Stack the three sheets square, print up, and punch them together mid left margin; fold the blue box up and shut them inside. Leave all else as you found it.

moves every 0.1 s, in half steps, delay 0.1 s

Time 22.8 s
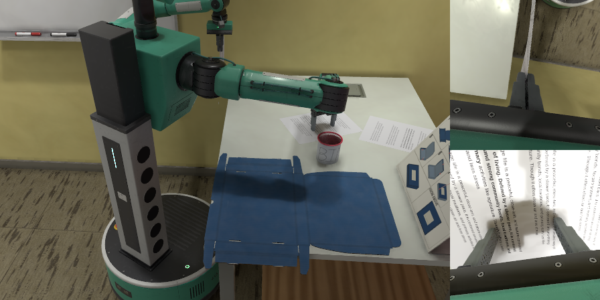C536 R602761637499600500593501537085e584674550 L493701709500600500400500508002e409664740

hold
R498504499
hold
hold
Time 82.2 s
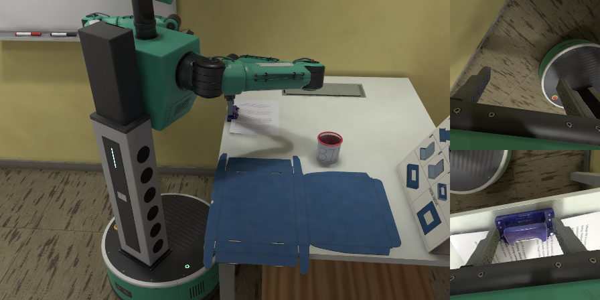C536 R504752664500600500508500600080e578684608 L439732730500600500542500409100e347681735

R499494497
R497472497e500480506
R496452499
R496460499
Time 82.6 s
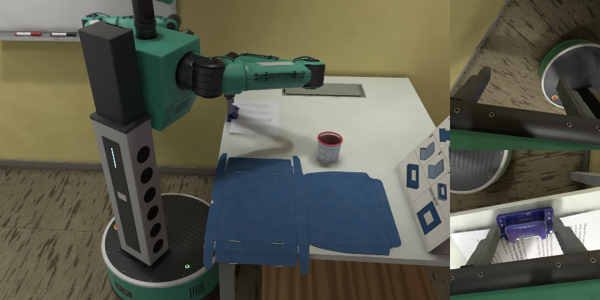C536 R504749664500600500508500600080e578683609 L439732730500600500542500409100e347681735

hold
hold
hold
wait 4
R501500498500500500460
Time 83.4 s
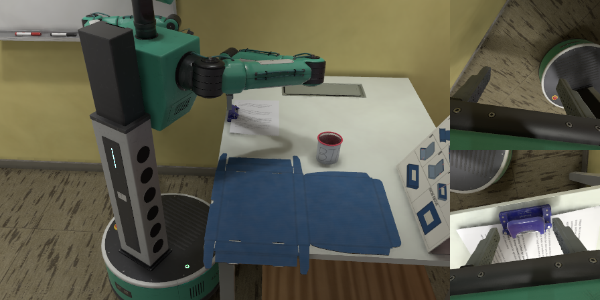C536 R504745664500600500508500600080e579680609 L439732730500600500542500409100e347680735

R501500498500500500460
R501498498500500500460
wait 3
R499500497502500501460
R499500497502500501467
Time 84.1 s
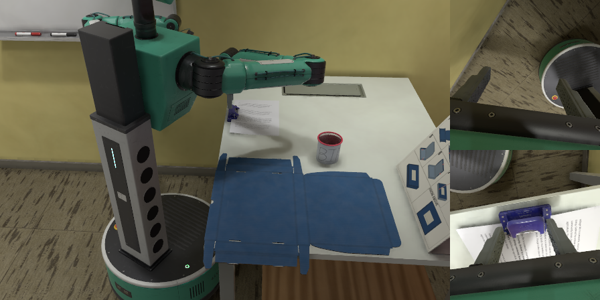C536 R504745664500600500508500600053e579680609 L439732730500600500542500409100e347680735

hold
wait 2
R501498498
R501502498
R499510497
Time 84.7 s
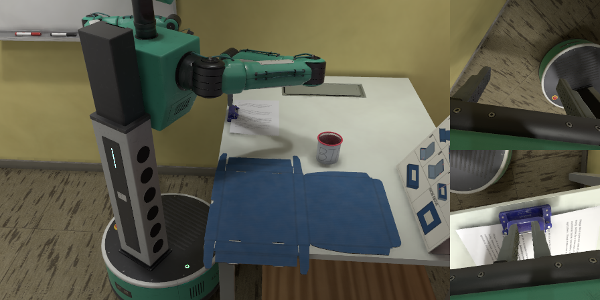C536 R504745664500600500508500600020e579680609 L439732730500600500542500409100e347680735

R499518497
R498520499
R496518499
R494518498
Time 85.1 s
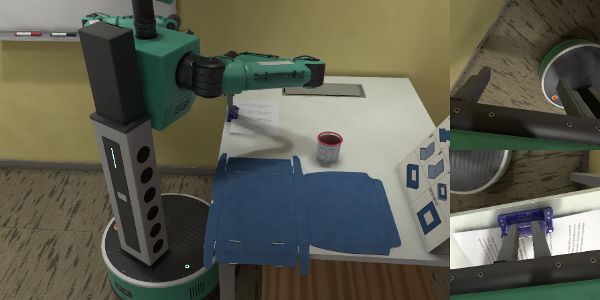C536 R504749664500600500508500600020e578682609 L439732730500600500542500409100e347680735

R494520498
R494522498
R496524499
R496532499
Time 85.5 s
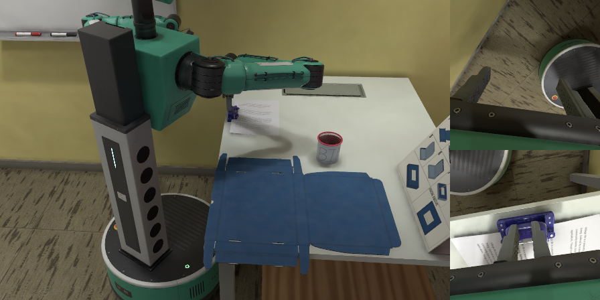C536 R502751664500600500508500600019e578684609 L439732730500600500542500409100e347680735

R498526499
hold
hold
hold
R503502497
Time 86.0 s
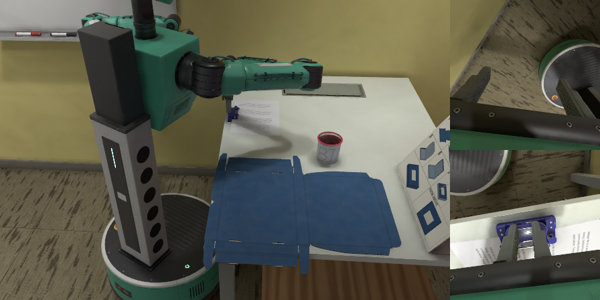C536 R502754664500600500508500600020e577686610 L439732730500600500542500409100e347680735

R505490498
R507478499
R508472497
R505472498
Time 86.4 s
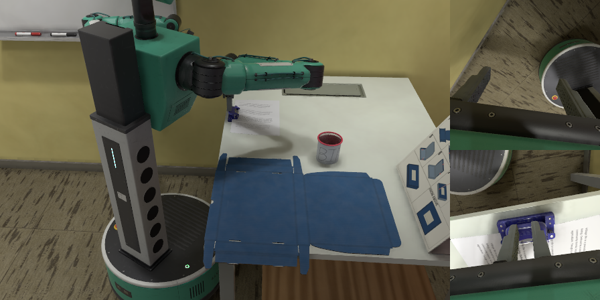C536 R503751664500600500508500600020e578684609 L439732730500600500542500409100e347681735

R503472497500500500540
R503480499500500500540
R501490498500500500540
R499498497500500500538
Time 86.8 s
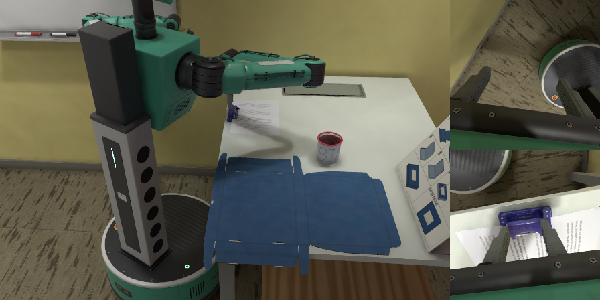C536 R504746664500600500508500600058e579681609 L439732730500600500542500409100e347680735

hold
hold
R501500498
R501510498
R503520499
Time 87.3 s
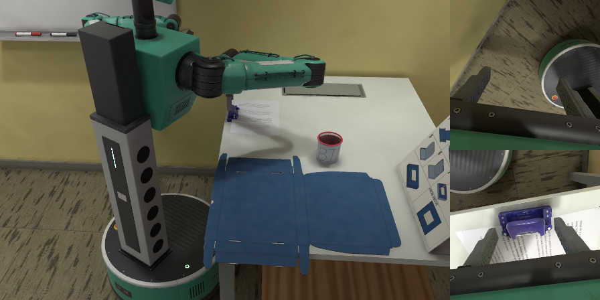C536 R504746664500600500508500600085e579681609 L439732730500600500542500409100e347680735

R503526497
R503526497
R501516496e500502500
hold
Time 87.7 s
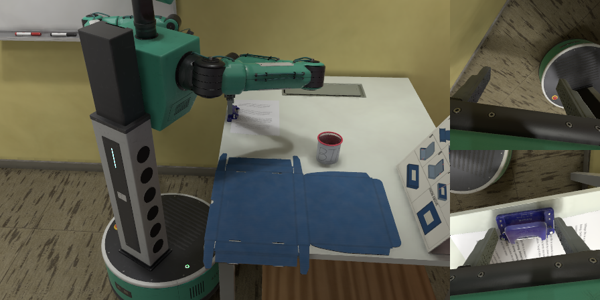C536 R504751663500600500508500600085e578684608 L439732730500600500542500409100e347680735

hold
hold
R499500497500500500460
R499500497500500500460
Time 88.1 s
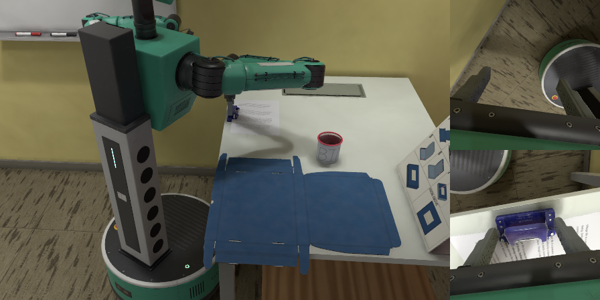C536 R504752663500600500508500600084e578683608 L439732730500600500542500409100e347681735

R500500500500500500465
hold
R501498498
hold
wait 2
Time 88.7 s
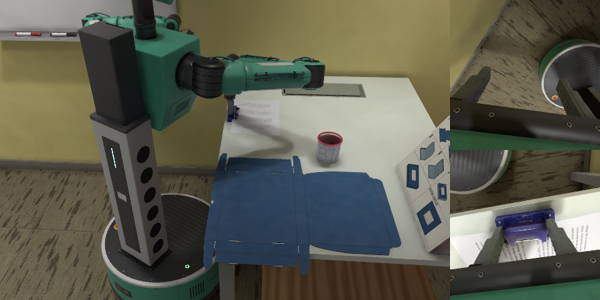C536 R504752664500600500508500600064e578684608 L439732730500600500542500409100e347681735

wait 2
R485494500
R471492502
R463492500
R462494502
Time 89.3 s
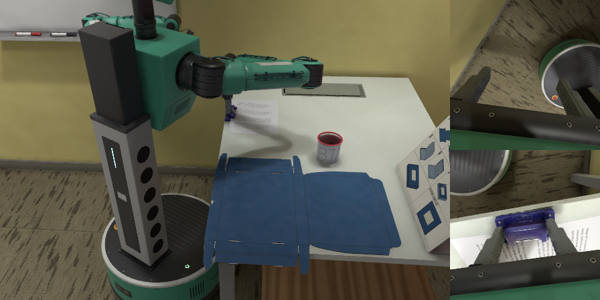C536 R501751664500600500508500600064e577684611 L439732730500600500542500409100e347681735

R462496502
R464496503
R463496500
R463498500
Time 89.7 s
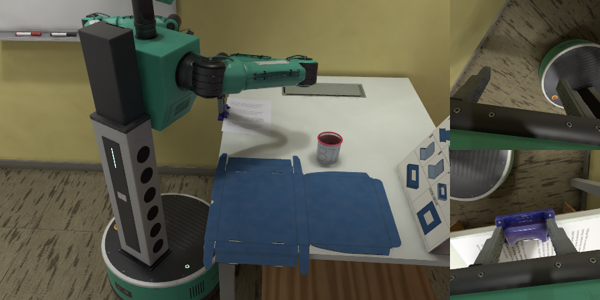C536 R493751665500600500508500600064e574685617 L439732730500600500542500409100e347681735

R463500500
R467502502
R473512502
R477520499
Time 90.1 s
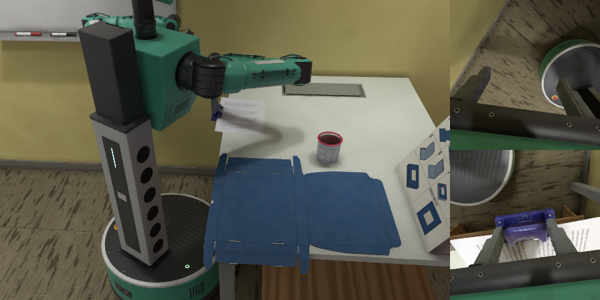C536 R486752665500600500508500600064e570687624 L439732730500600500542500409100e347681735

R475518499
R468508500
R465504501
R463502500
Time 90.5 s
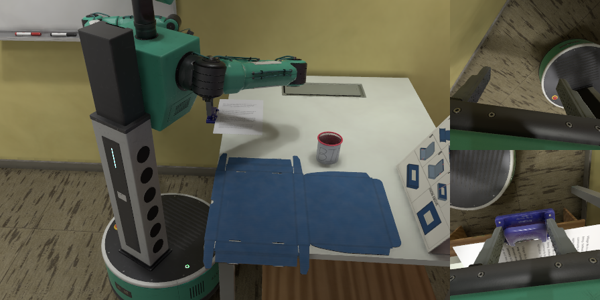C536 R480755666500600500508500600064e566691628 L439732730500600500542500409100e347681735

R465500501
R465492501
R472466500
R481436499
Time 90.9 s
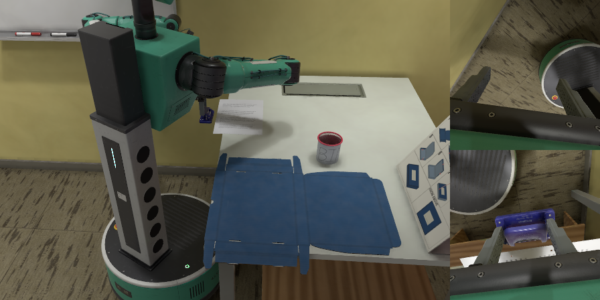C536 R472754666500600500508500600064e560693634 L439732730500600500542500409100e347681735

R492412499e500450517
R506410500500504500500e508444507
R548438508500516500500
R590472518500528500500
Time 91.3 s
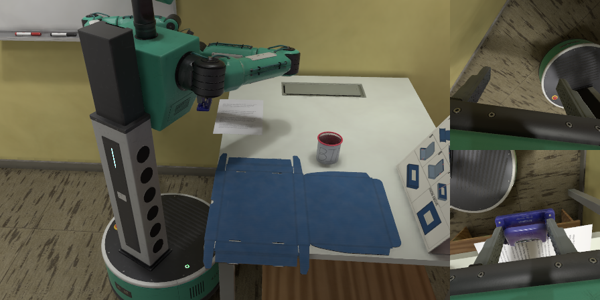C536 R472738667500600500510500600064e560684638 L439732730500600500542500409100e347681735

R615488524500534500500
R611490525500534500500
R568492514500522500500
R523496503
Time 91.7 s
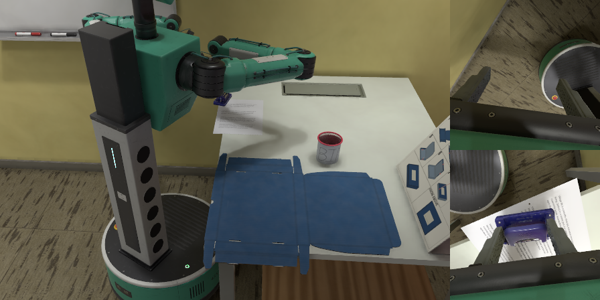C536 R494735672500600500533501594064e572680623 L439732730500600500542500409100e347681735

R501498498
hold
R506498500500502500500
R546494510500514500500
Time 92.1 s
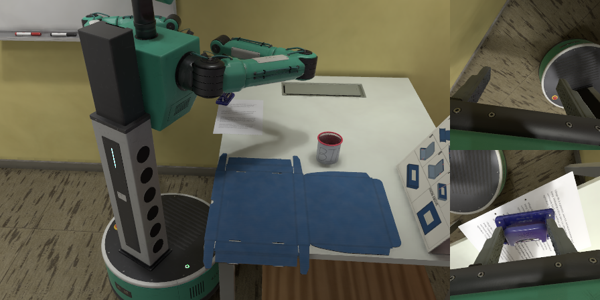C536 R495735672500600500534500594064e573680621 L439732730500600500542500409100e347681735

R590492518502528501500
R615490524502536501500
R617488525501536498500
R615488524501536498500e523480449
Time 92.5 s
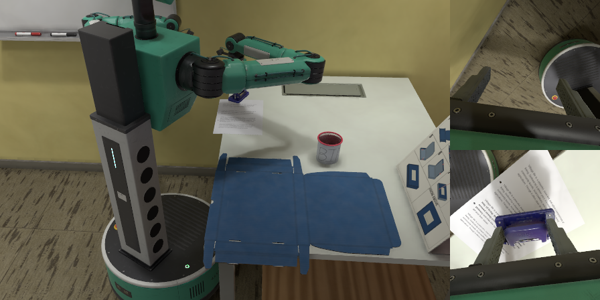C536 R513734677499600500552500585064e578679611 L439732730500600500542500409100e347681735

R613490525501536498500
R615494524501536498500
R615498524500536500500
R615504524500536500500
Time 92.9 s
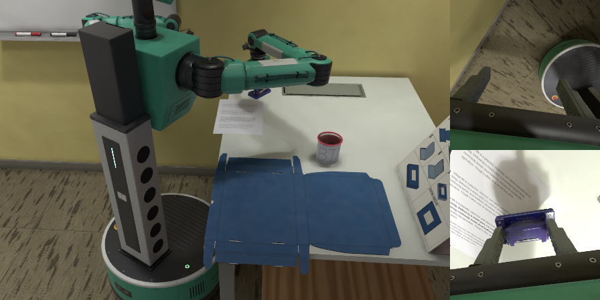C536 R537733683500600500572500569064e582676601 L439732730500600500542500409100e347681735

R614508526501536498500
R613510525501536498500
R613510525501536498500
R613510524501536498500e497496512
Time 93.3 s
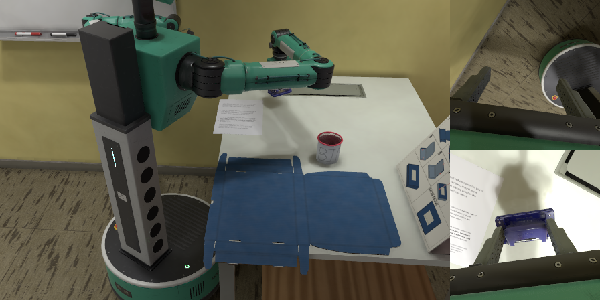C536 R561735689499600500588501547064e583677598 L439732730500600500542500409100e347681735

R613510525501536498500
R613508525501536498500
R611512525501536498500
R612510527501536498500
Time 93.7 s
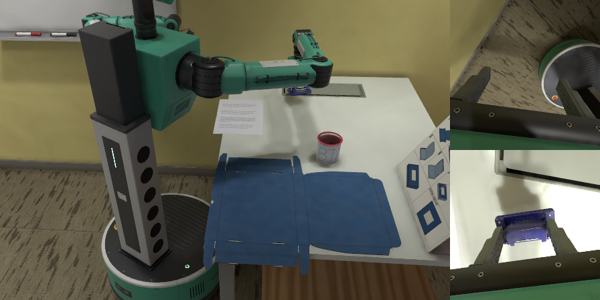C536 R585737695500600500597501523064e582677600 L439732730500600500542500409100e347680735

R604516526501534498500
R565542515501522498500
R522570504e486530525
R500564500e490526515
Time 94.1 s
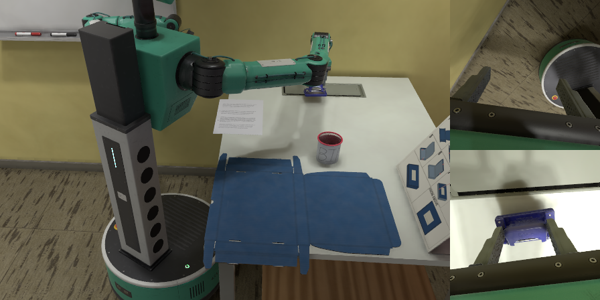C536 R603744699499600500600501503064e579679608 L439732730500600500542500409100e347680735

R497534501
R496512499
R496502499500500500521
hold
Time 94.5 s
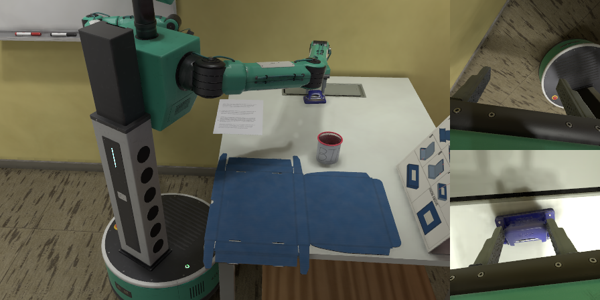C536 R603752699500600500600500503064e578683609 L439732730500600500542500409100e347681735

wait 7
R498498499
hold
hold
hold
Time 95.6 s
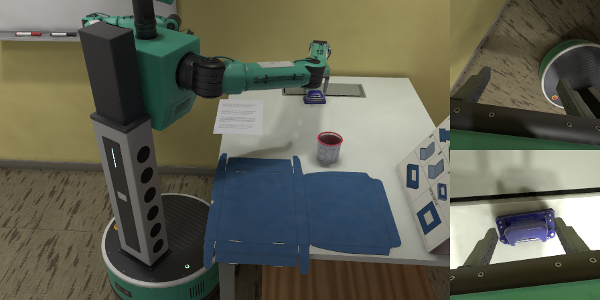C536 R603752700500600500600500503085e578683610 L439732730500600500542500409100e347681735

R499458497
R491426494500498500500
R462432481500486500500
R428468465500474500500
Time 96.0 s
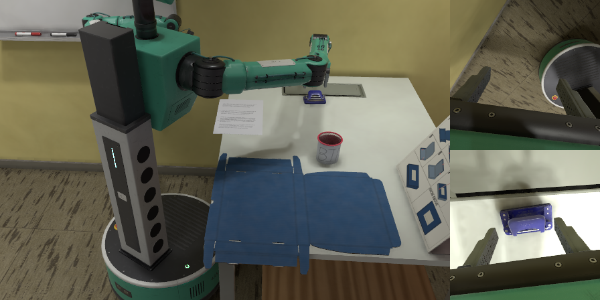C536 R601742699500600500600500505085e579680608 L439732730500600500542500409100e347681735

R412486456500470500500e518492449
R408488455500468500500e515494452
R407486457499468502500e511494461
R406488454499468502500e509498467
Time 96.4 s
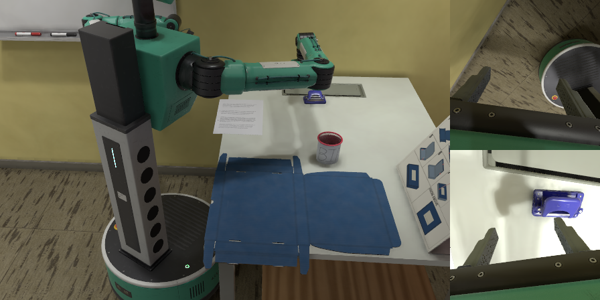C536 R584739690501600501596499527085e583677597 L439732730500600500542500409100e347680735

R406488454499468502500e507494471
R406486454499468502500
R407486457499468502500
R407488457499466502500
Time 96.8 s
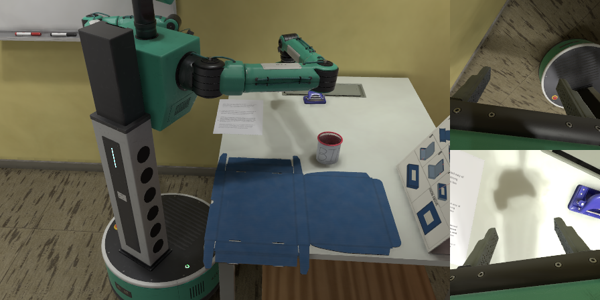C536 R565736681501600500588499548085e585676589 L439732730500600500542500409100e347680735

R407488457499466502500
R408486455499468502500
R406486454499468502500
R406486456499468502500e499494508
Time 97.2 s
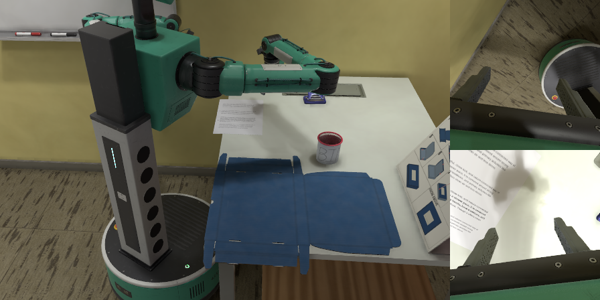C536 R546734671500600501574499567085e585676586 L439732730500600500542500409100e347681735

R406488456500468500500
R413488459500470500500
R444492473497480501500
hold
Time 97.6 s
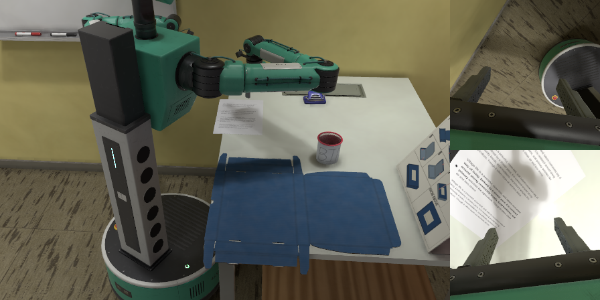C536 R528731663501600501557499582085e585675588 L439732730500600500542500409100e347680735

R499500497
R501500498
hold
hold
R485530500
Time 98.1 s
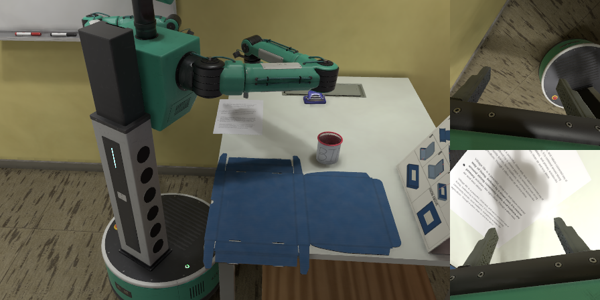C536 R527731662500600500556500583085e585676589 L439732730500600500542500409100e347681735

R470564501
R467582502
R473582502
R484584498e491538512
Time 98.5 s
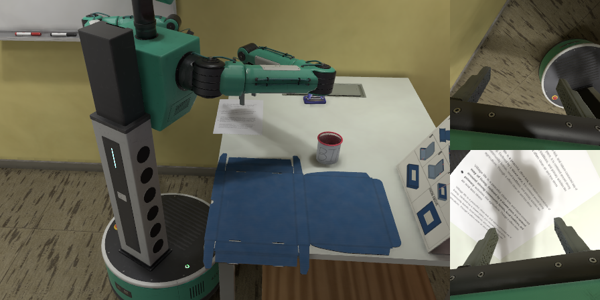C536 R523742663500600500557500582085e584682592 L439732730500600500542500409100e347681735

R493580497
R499558497
R498532499
R498518499
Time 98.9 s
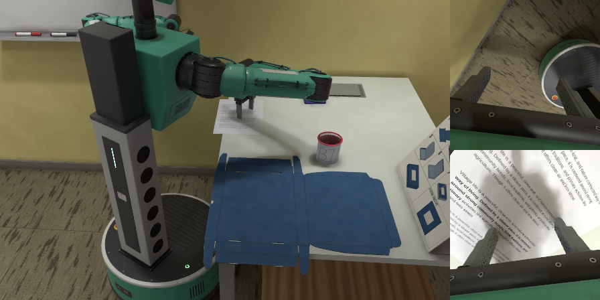C536 R520758663500600499557500582085e582689594 L439732730500600500542500409100e347681735

R499514497
R501510498
hold
hold
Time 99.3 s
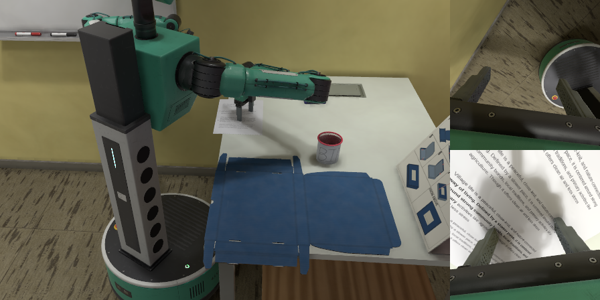C536 R520761663500600499557501582085e581690594 L439732730500600500542500409100e347681735

R497506469
R491506441
R487506424
R488506428
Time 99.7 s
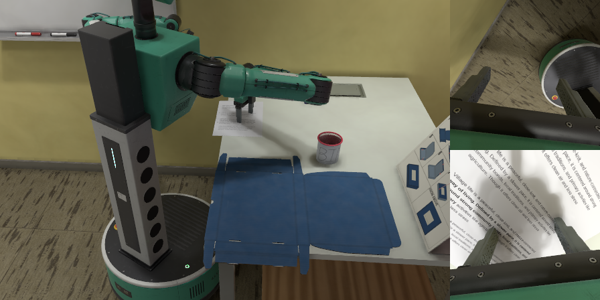C536 R519761658500600500557501582085e582690590 L439732730500600500542500409100e347681735

R493506452
hold
hold
hold
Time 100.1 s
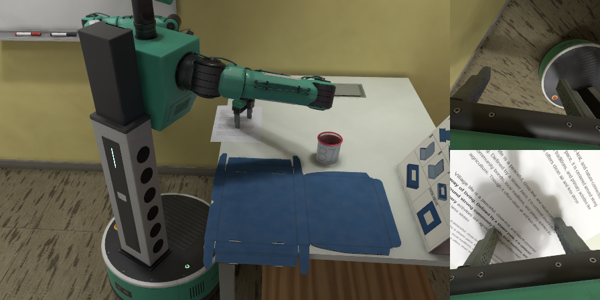C536 R518761648500600500557501582085e583691583 L439732730500600500542500409100e347681735

hold
hold
R501496498e499488502 L501488498e502490501
R501480496e499472502 L501474498e502474501
R499460497e500458500 L501456498e502458501
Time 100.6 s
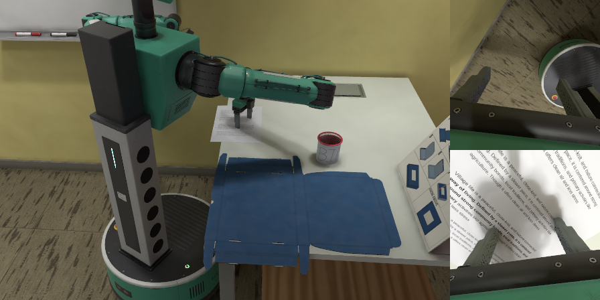C536 R518760648500600499557501582085e583690584 L439730730500600500542500409100e347680735

R499448497e500452500 L499446497e502452501
R498440499e502448501 L499440497e502450501
R498444499e502450501 L498446499e502452501
R501450498e500454500 L498452499e502454501
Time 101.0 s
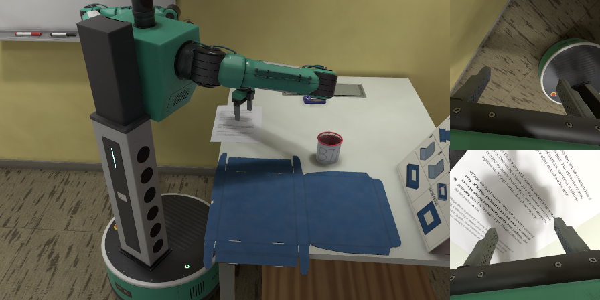C536 R518749648500600500557500582085e583680583 L439719730500600500542500409100e347670735

R501458498e500458500 L499458497e502458501
R499470497e499462502 L501468498e502462501
R498486499 L501484498
hold
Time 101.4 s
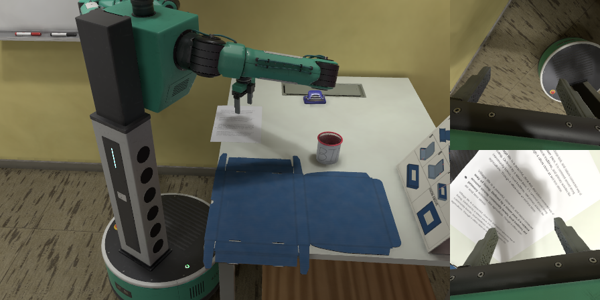C536 R518741648500600500557500582085e583671583 L439711730500600500542500409100e347661735

hold
R501496498
hold
hold
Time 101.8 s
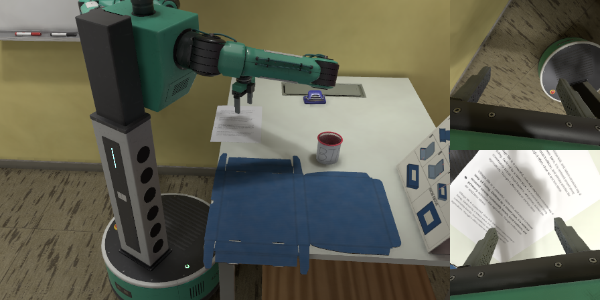C536 R518741648500600500557500582085e583670584 L439712730500600500542500409100e347660735

B498499496
B494497487
B489495477
B485494467
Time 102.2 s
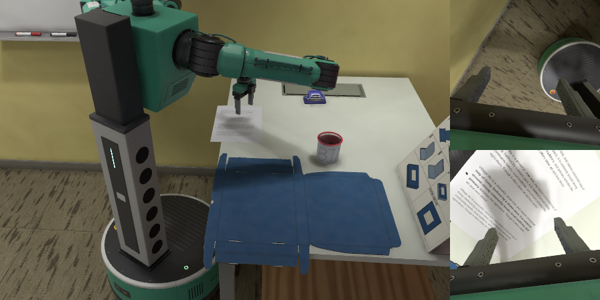C536 R519741645500600499559500581085e583670580 L442712729500600500540500408100e349660735

B481492458
B477491450
B473489443
B470488435
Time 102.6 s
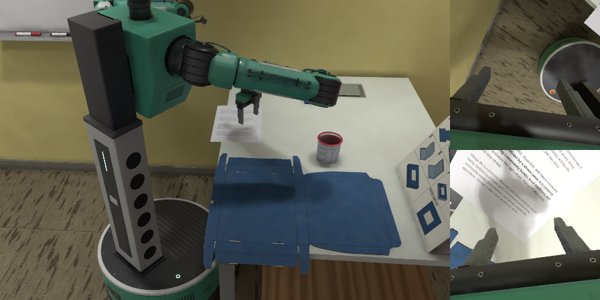C536 R523741623500600500569500573085e579670554 L457712716500600500528500404100e364660735

B468487429
B465487424
B463486420
B462486418
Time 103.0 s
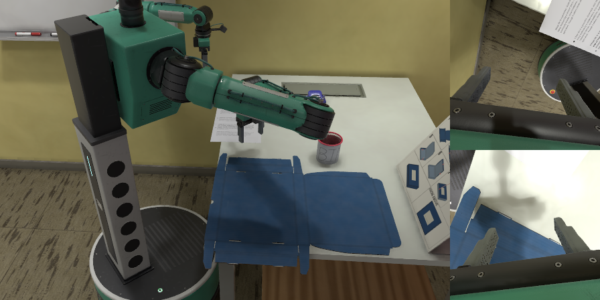C536 R523742587500600500582500557085e564670510 L478712692500600500507500400100e390660731

B461486416
B460485415
B461485417
B463486419
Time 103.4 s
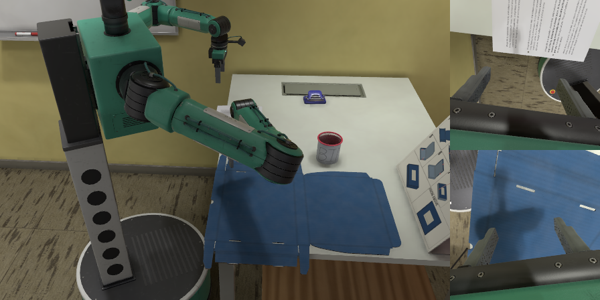C536 R513741547500600500594500535085e534670462 L495711660500600500483500401100e419660719

B464487421
B466487425
B468487432
B471488438
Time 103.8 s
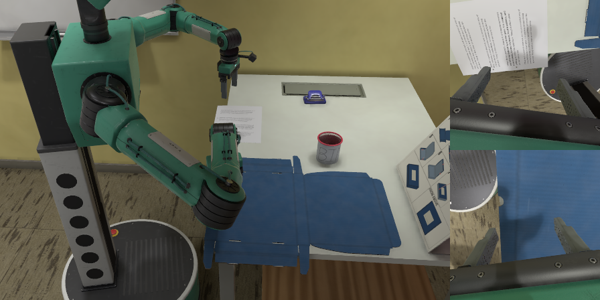C536 R496741514500600500599500513085e497670425 L504711627500600500461500408100e444660701

B475490445
B479492453
B482493461
B486494470
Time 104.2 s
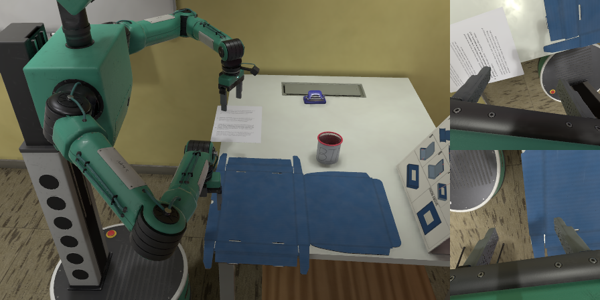C536 R480741493500600500600500498085e465670405 L506711604500600500448500415100e458660685

B491496480
B496498491
hold
hold
